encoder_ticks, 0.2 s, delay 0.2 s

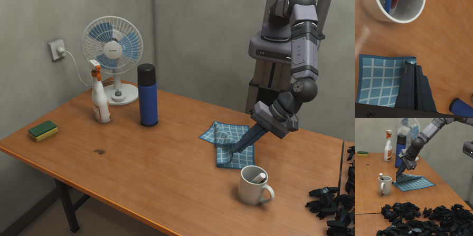R joints -21 65 66 -44 55 26, 622 45 99, 23 -52 -82, 32 -76 57, 2. Torso joints 842. Camera 1369 213 707, -73 -40 -56, -48 88 1
1813,2792,2804,1547,2675,2342,2,842

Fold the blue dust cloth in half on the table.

1763,2883,2733,1553,2688,2389,3,842
